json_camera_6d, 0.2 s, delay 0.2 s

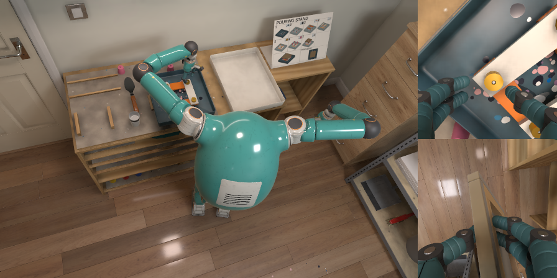R 644 -66 1812, -13 45 89, -23 -88 41, 8, tips 0 -13 144, 12 13 145, -12 11 146. L -121 -355 1731, -13 46 88, -42 78 -46, 46, tips 0 32 145, 12 -30 146, -12 -33 147. Base. Camera 1476, 13 -45 -88
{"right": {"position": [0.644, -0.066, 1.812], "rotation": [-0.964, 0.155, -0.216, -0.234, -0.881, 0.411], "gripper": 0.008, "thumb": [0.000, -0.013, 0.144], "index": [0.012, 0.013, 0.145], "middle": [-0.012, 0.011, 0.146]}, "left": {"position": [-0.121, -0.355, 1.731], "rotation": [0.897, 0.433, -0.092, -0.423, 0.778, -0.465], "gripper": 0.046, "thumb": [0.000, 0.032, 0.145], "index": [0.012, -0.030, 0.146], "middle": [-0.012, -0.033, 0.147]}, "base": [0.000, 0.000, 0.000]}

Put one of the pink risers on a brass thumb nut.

{"right": {"position": [0.644, -0.066, 1.813], "rotation": [-0.964, 0.156, -0.214, -0.234, -0.881, 0.411], "gripper": 0.000, "thumb": [0.000, 0.006, 0.135], "index": [0.012, -0.004, 0.138], "middle": [-0.012, -0.002, 0.140]}, "left": {"position": [-0.108, -0.429, 1.759], "rotation": [0.974, -0.104, 0.201, 0.183, 0.883, -0.433], "gripper": 0.046, "thumb": [0.000, 0.031, 0.145], "index": [0.012, -0.030, 0.146], "middle": [-0.012, -0.032, 0.147]}, "base": [0.000, 0.000, 0.000]}
